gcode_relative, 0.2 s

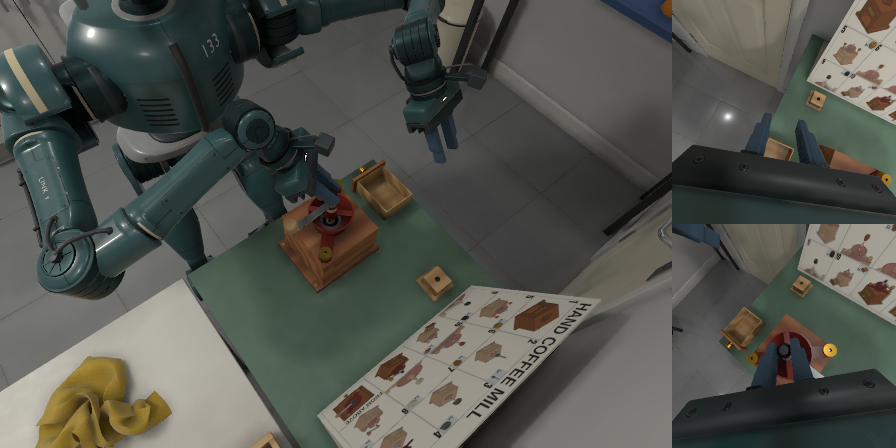R 410 117 224, 36 48 -80, 79 -61 0, 19. L 461 343 242, 52 14 -84, 27 -96 0, 34. Base. Camera 731 -138 849, -37 31 -87, 58 81 4

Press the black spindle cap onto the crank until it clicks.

T1 G91 G1 X-0.8 Y0.3 Z-4.1 A-0.2 B0.1 C0.0 S0.3
